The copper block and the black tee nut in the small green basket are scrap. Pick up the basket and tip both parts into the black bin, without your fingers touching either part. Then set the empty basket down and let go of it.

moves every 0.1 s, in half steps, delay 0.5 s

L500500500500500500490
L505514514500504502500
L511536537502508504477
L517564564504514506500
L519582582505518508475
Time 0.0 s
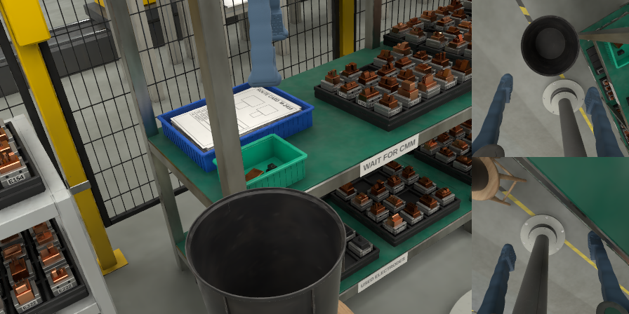C532 R578548484500600500514500599124e627472552 L504554386500600500514500599124e560506326

L518592594507520511500
L518596600509522513485
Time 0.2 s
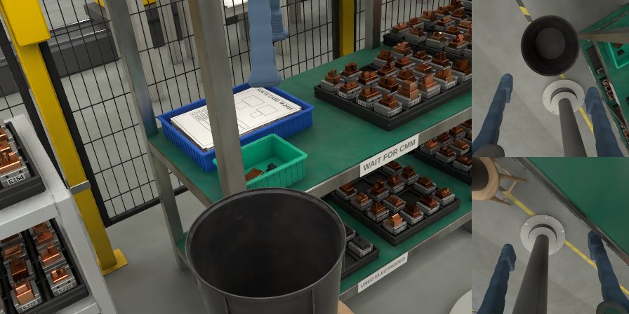C532 R578548484500600500514500599124e627472552 L505554386500600500514500599124e560506326

L516596602511524515500
L514596601513526517486
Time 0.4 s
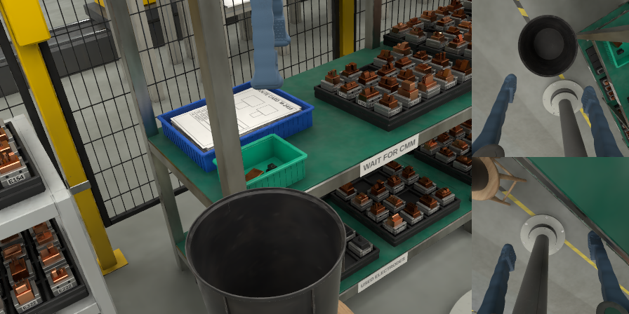C532 R578548484500600500514500599124e627472552 L506558391498600501517500598101e559508327

L512596603515528517500
L510596605515528517486
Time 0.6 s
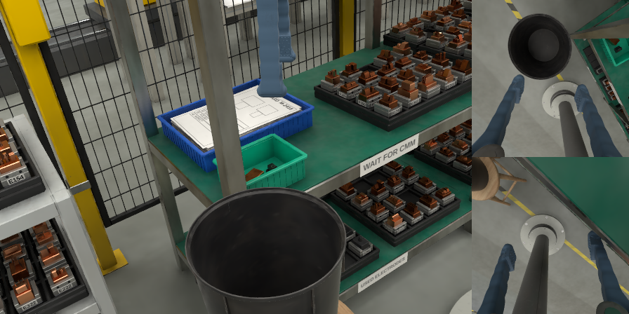C532 R578548484500600500514500599124e627472552 L508568400495600503525499597083e558512329

L507594607514528519500
L507594607516526519487
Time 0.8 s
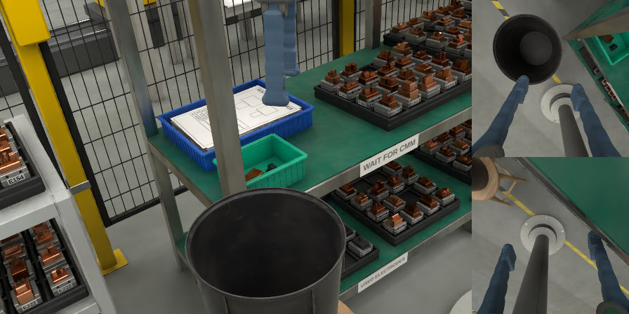C532 R578548484500600500514500599124e627472552 L509574407492600505530497596074e557517332

L507592607516528521500
L505592607516528521491
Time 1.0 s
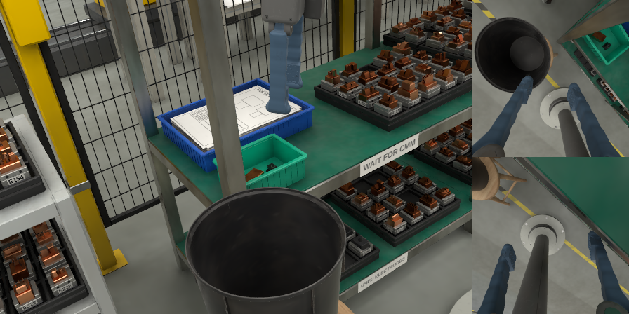C532 R578548484500600500514500599124e627472552 L510582415488599509537496593060e556523335

L505590609518528524500
L505590611518526524500
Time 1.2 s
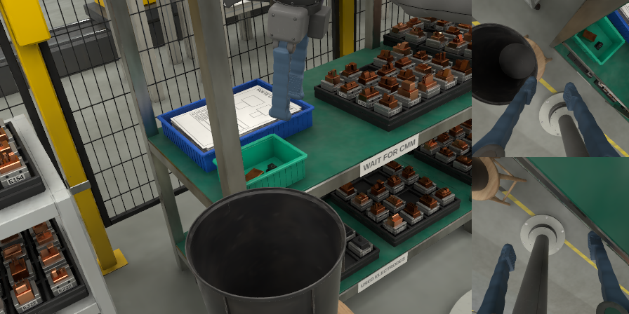C532 R578548484500600500514500599124e627472552 L510590424484598514545494589047e556529339

L507588611520526524500
L507588611520526526500
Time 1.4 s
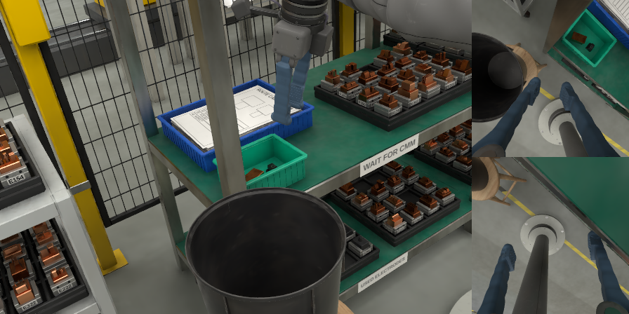C532 R578548484500600500514500599124e627472552 L511600436479595521554493584029e557535344

L507588611520526526500
L509586611520526526500
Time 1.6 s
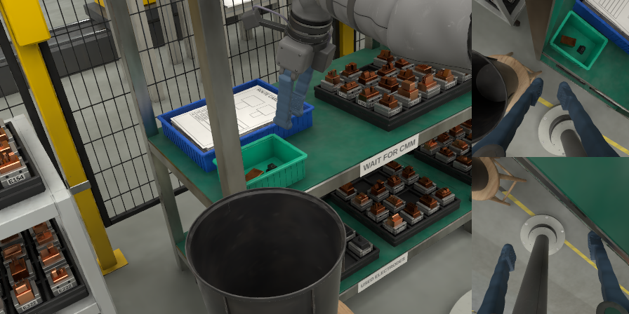C532 R578548484500600500514500599124e627472551 L511606442477594526559493580026e558541348

L509584611520526526500
L511584609520524526500
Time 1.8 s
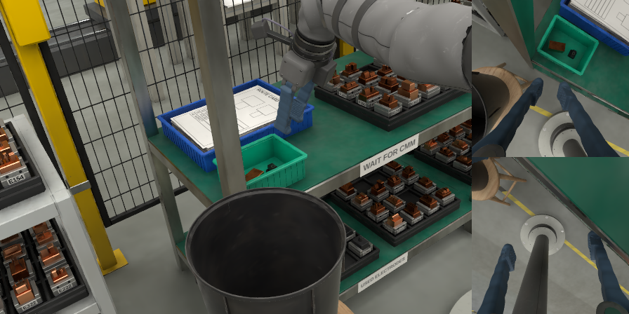C532 R578548484500600500514500599124e627472552 L511613452473591533566492575026e559548353

L510576601520522526500
L511566589516518521500
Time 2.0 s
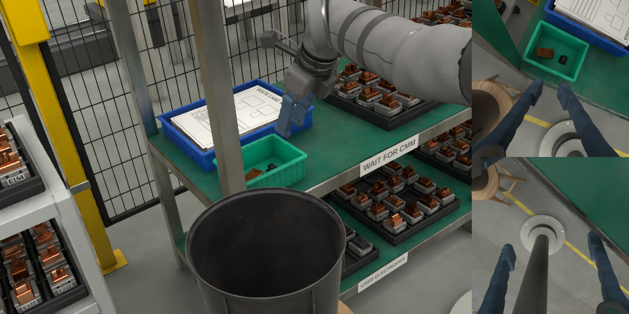C532 R578548484500600500514500599124e627472552 L512622464469586542573493568026e562554358

L507546563513514517500
L501526536
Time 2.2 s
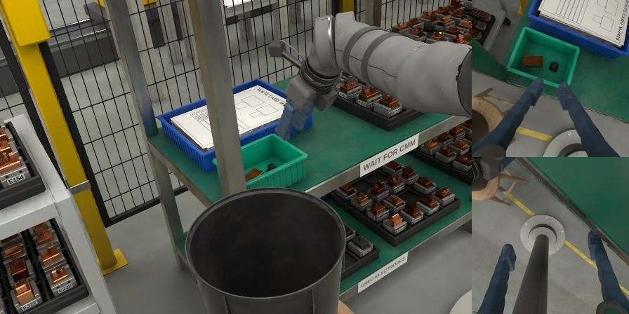C532 R578548484500600500514500599124e627472551 L513628471467582547577495563026e564559364

hold
hold
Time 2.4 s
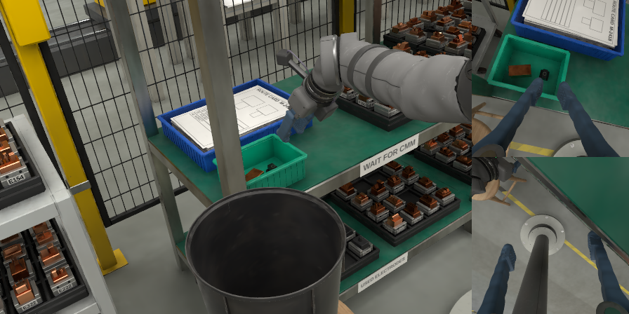C532 R578548484500600500514500599124e627472551 L514635480465577553582497558026e567563370

hold
hold
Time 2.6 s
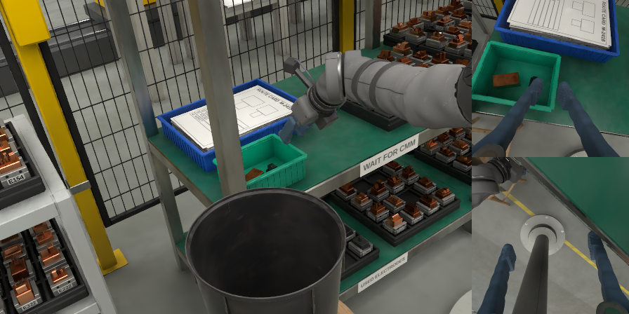C532 R578548484500600500514500599124e627472551 L515640487464572559585499553026e569566375

hold
L500502500
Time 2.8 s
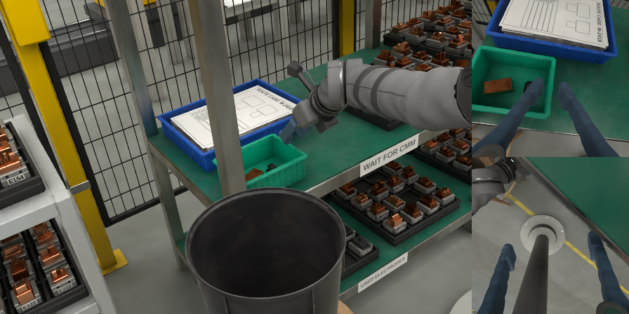C532 R578548484500600500514500599124e627472552 L515641488463571560585500552026e570567377

L498520504
L493540509
L489558515
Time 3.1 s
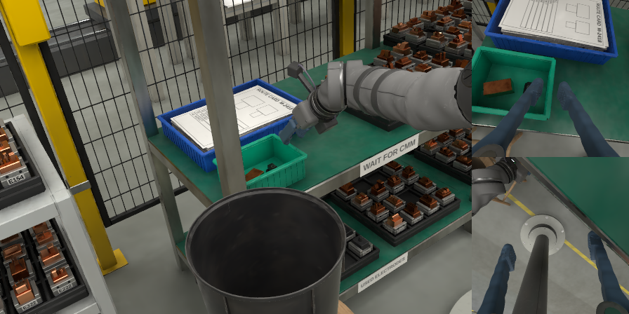C532 R578548484500600500514500599124e627472552 L514641488463571560585500553026e570567377

L486562519
L489554517
L493540513
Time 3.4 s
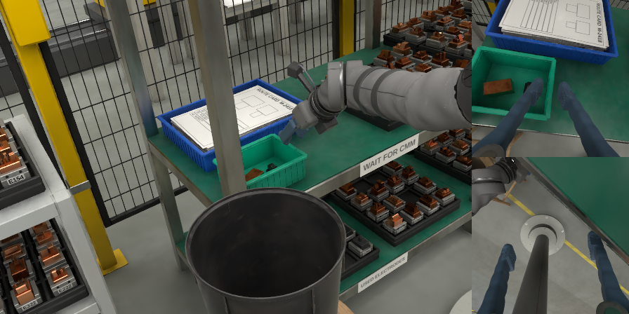C532 R578548484500600500514500599124e627472552 L514642488463571560585500553026e570567377

L495526510
L496514506
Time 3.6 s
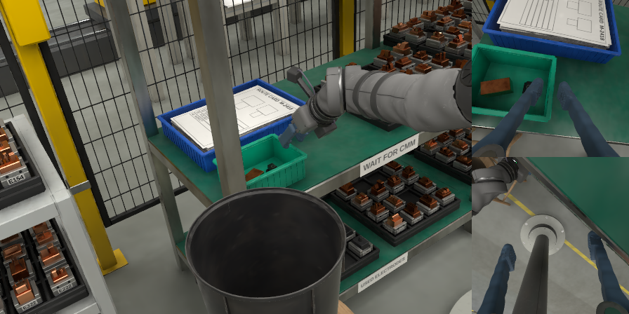C532 R578548484500600500514500599124e627472552 L513647490463571560585500552026e570568380

L498508504
hold
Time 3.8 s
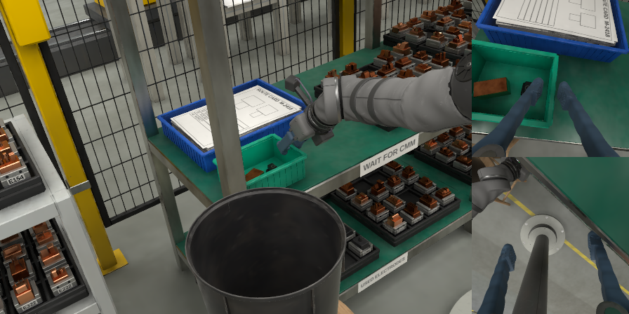C532 R578548484500600500514500599124e627472551 L512652491463571560585500552026e571568385

hold
L500500500500500500474
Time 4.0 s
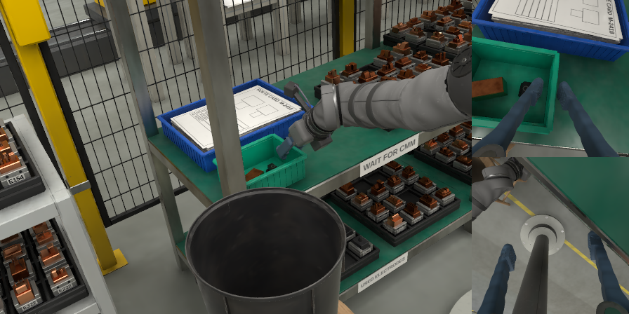C532 R578548484500600500514500599124e627472551 L512654492463571560585500553026e571568388

hold
hold
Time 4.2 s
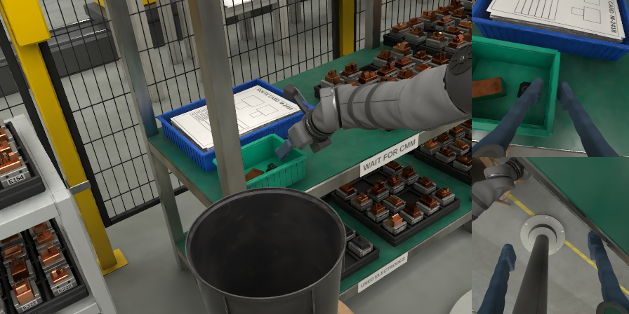C532 R578548484500600500514500599124e627472552 L512655492463571560585500553026e571568389

hold
hold
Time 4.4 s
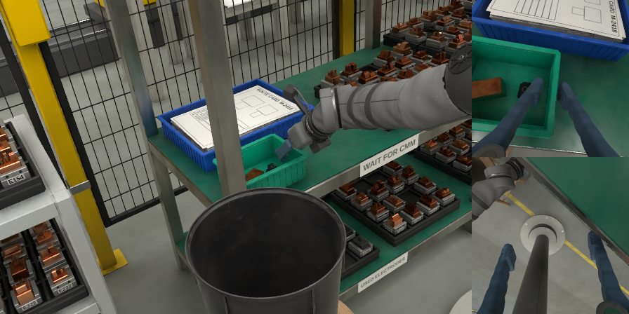C532 R578548484500600500514500599124e627472552 L512655492463571560585500553026e571568389

hold
hold
hold
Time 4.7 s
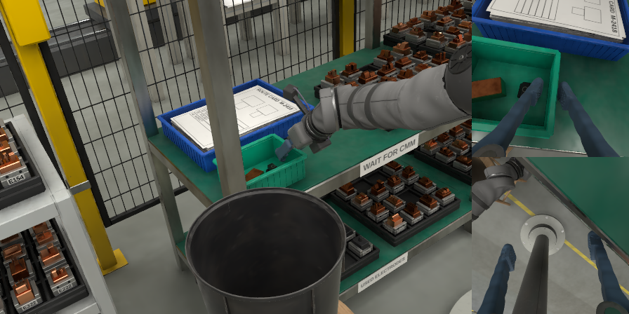C532 R578548484500600500514500599124e627472552 L512655492463571560585500553005e571568389

L500490500498494506500
L500480500493488511500
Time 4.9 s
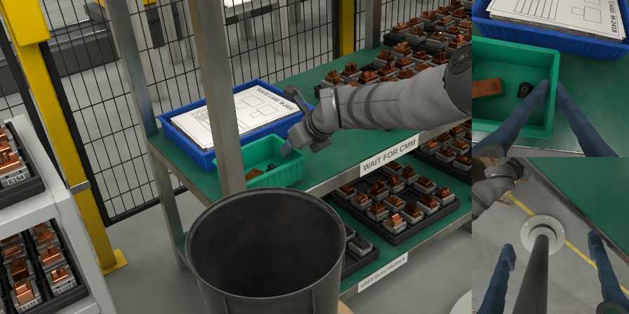C532 R578548484500600500514500599124e627472552 L512655492463571560585500553004e571568389

L498466500489480517500
L496452500488474523500
L492444499488474523500
L492442497490480521500
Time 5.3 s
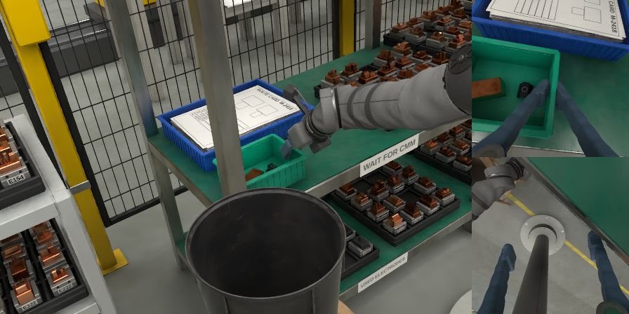C532 R578548484500600500514500599124e627472552 L512655492463571559585501553004e572569389

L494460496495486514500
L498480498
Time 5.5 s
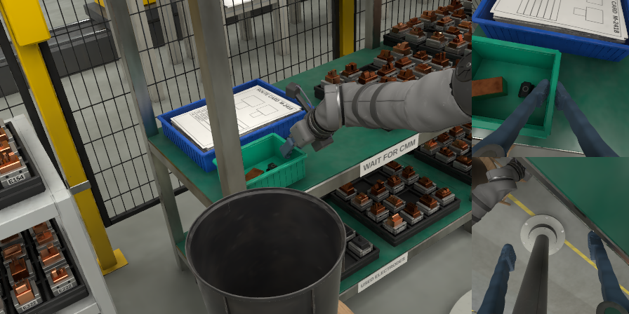C532 R578548484500600500514500599124e627472552 L512653492457572555582505557004e576572389

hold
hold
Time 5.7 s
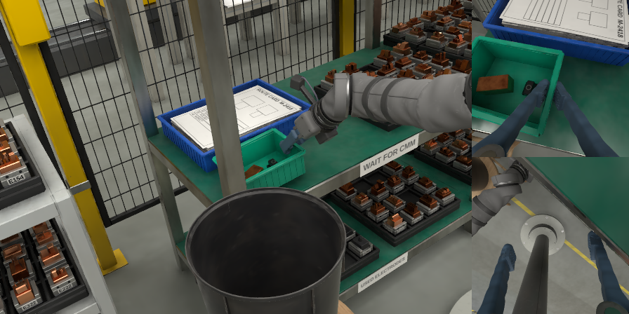C532 R578548484500600500514500599124e627472552 L511649492449571549577512562007e581575390

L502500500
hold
